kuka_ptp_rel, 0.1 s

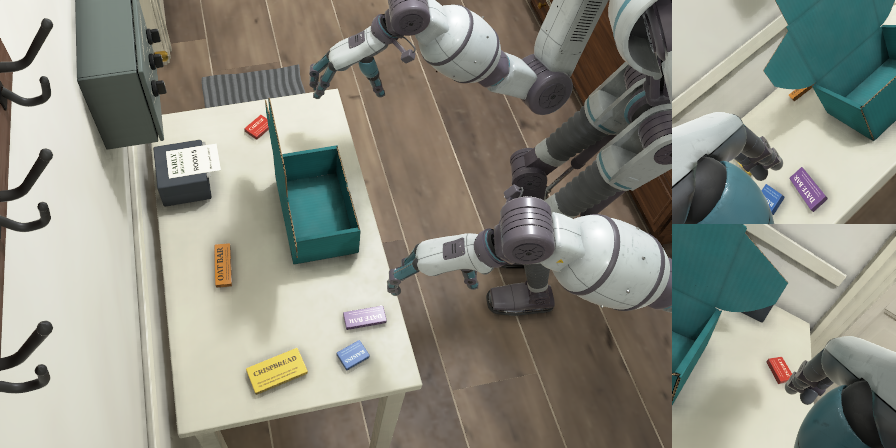R joints 26 -16 -17 122 -22 -95 5, 601 9 137, 0 0 -100, 100 0 0, 119, tips 21 -14 152, 30 130 154, 6 130 155. L joints -9 42 37 131 53 -78 6, 441 513 170, 0 0 -100, -100 0 0, 119, tips 21 13 152, 30 -130 154, 6 -130 154. Torso joints 509. Base. Camera 631 1116 1331, 0 -53 -85, -100 -1 1

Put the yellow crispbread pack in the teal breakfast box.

R: PTP_REL {A1 0.05, A2 0.32, A3 0.61, A4 0.35, A5 0.56, A6 -0.17, A7 -0.42}
SET_base({forward -0.6, left 4.3, turn_left 0.15})
